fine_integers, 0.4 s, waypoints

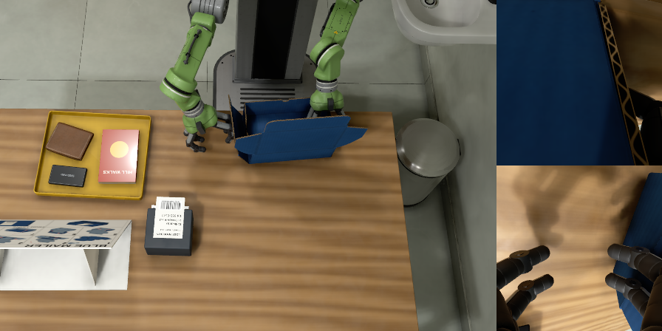R 513 -208 869, 17 36 -92, -22 92 32, 60, tips 18 -38 138, 18 38 139, -18 38 139, -18 -38 138. L 477 120 835, 60 8 -80, -14 99 0, 5, tips 19 13 129, 18 -8 129, -18 -8 129, -18 13 130. Base. Camera 1250 -186 2399, -40 4 -92, 1 100 4
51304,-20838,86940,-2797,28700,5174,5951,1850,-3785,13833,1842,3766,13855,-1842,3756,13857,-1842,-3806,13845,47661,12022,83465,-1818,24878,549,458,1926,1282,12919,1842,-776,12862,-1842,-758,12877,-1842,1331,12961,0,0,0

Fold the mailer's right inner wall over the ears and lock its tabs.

50704,-16698,91274,-2544,28045,3091,5957,1852,-3784,13835,1842,3760,13863,-1842,3782,13862,-1842,-3813,13838,47565,12212,82080,-1820,24550,582,0,1888,3,12169,1842,920,11639,-1842,935,11714,-1842,-642,11680,-11,1,0
